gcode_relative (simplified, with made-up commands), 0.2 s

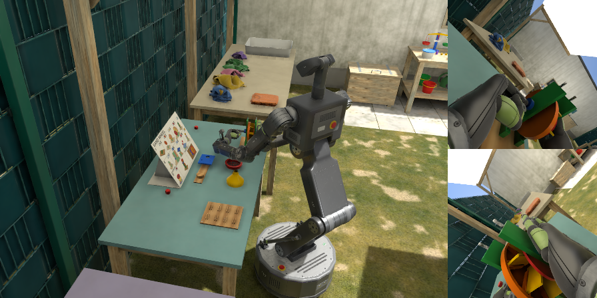R 528 35 131, 94 33 4, 33 -94 -3, 30, tips 56 103 75, 26 143 97, 4 153 102, -17 145 97, -40 123 85. L 525 84 111, -28 -96 3, -96 28 -6, 0, tips 21 -44 80, 18 -46 124, 6 -44 75, -10 -40 67, -22 -38 60. Base. Camera -1195 1392 1282, 71 -48 -52, -55 -84 2

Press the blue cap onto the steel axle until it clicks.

T1 G91 G1 X1.5 Y1.8 Z0.3 A0.0 B0.0 C0.0 S29.7
T2 G91 G1 X-0.8 Y-1.0 Z-0.1
